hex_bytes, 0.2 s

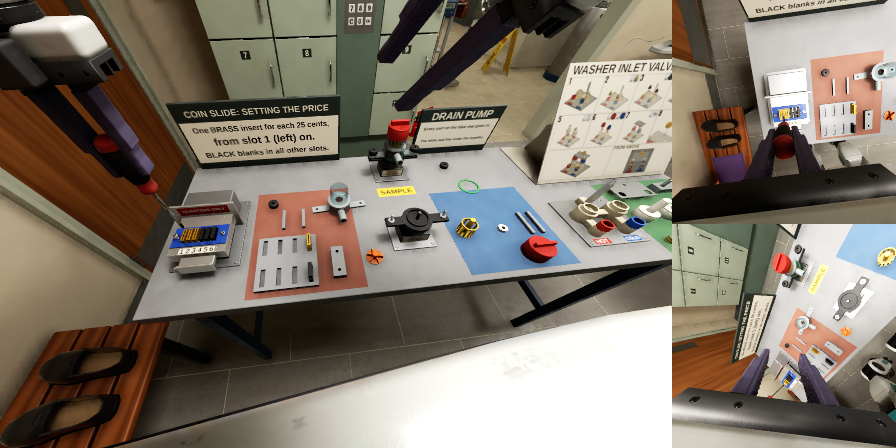R 77 102 309, -42 80 42, 33 57 -75, 54. L -315 213 282, 0 100 0, 99 0 14, 29. Base. Head -13 52. Camera 451, 0 78 62, 100 0 0

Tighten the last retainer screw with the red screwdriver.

80080080080080080094D81675F81B80D805289FFF800800800800800
